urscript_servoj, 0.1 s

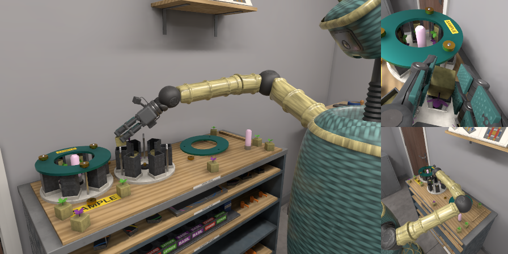R joints 112 38 76 105 -93 -33 -146, 833 51 1051, 51 63 -58, 71 -69 -13, 35. Torso joints 511. Base. Camera 46 690 1362, 56 -78 -28, -81 -59 0
servoj([1.9620, 0.6553, 1.3178, 1.8273, -1.6181, -0.5796, -2.5497])
rq_move(175)
set_torso([0.511])
set_base([0.000, 0.000, 0.0000])

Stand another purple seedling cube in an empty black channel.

servoj([1.9600, 0.6535, 1.3145, 1.8267, -1.6221, -0.5772, -2.5470])
rq_move(184)
set_base([0.000, 0.000, 0.0003])
